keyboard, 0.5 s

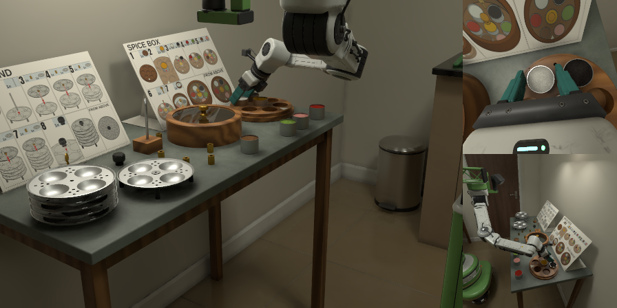R 19 492 1859, -51 77 39, 60 0 80, 60. Base. Camera 546, -1 35 94, 100 2 0

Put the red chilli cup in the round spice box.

> d36 r48 s11 e11 x3
